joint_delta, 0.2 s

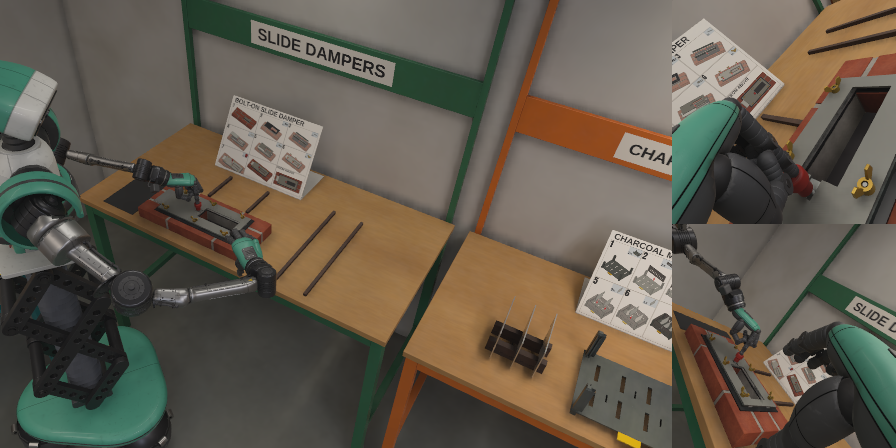R joints 48 54 -42 58 -39 95 85, 474 -301 239, -1 65 -76, 0 76 65, 96, tips 15 -8 124, 21 102 125, 4 103 125, -13 103 121, -27 98 105. L joints 10 44 -37 116 1 -48 55, 484 148 101, 32 -13 -94, -94 7 -33, 0, tips 21 -44 80, 18 -48 125, 6 -44 74, -10 -40 66, -23 -38 60. Torso joints 349. Base. Camera 120 -1430 1397, 39 64 -66, 88 -46 8

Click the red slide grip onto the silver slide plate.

R504496498493497502500501t500500500m500501500r500501501l499503498 L497494496484494510500500t500500500i500499500m500500499r500500500l500500500 B500500500
